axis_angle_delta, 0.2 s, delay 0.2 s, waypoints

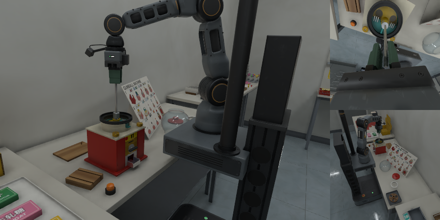R 351 275 334, 0 -1 -100, 52 -85 1, 16. Base. Camera -221 855 464, 50 -82 -29, -85 -53 5

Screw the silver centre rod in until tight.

position: 0.1 -0.1 0.1; rotation: 0.32 0.56 -0.77 0.3; gripper: 0.0
base: 0.0 0.0 0.0
